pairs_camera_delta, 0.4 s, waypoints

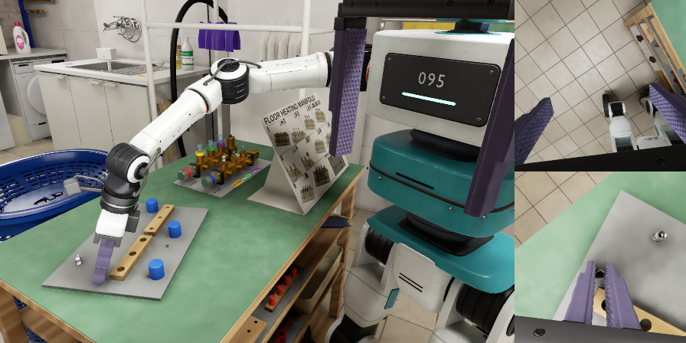R -326 213 746, -34 88 32, -20 -40 89, 13. L 124 -5 313, -1 91 40, -55 -34 76, 128. Base. Camera 1328, 1 -91 -41

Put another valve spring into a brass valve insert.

R: position x=+0 y=-16 z=-7 rotation rx=+0.0 ry=+0.0 rz=+0.1 grip=-5 | base forward=+0 left=+0 turn_left=+0.0
